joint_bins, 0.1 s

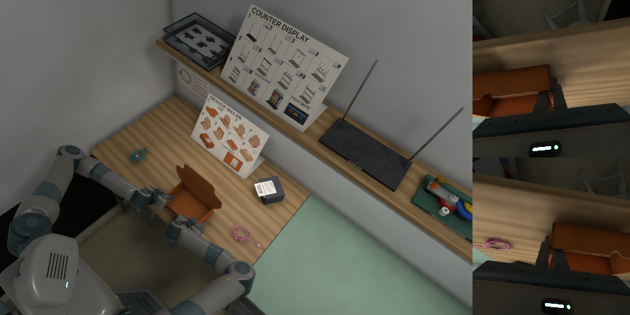R joints 66 16 -105 106 23 -84 103, 602 3 839, 63 0 -78, 0 100 0, 9. L joints 59 47 -96 118 18 -70 88, 602 223 840, 62 0 -79, 0 100 -1, 9. Torso joints 792. Base. Camera 145 -397 2308, 49 30 -82, 64 -76 11

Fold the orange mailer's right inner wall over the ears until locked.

129 129 129 133 127 124 130 16 128 129 129 130 128 128 129 13 128 128 128 128
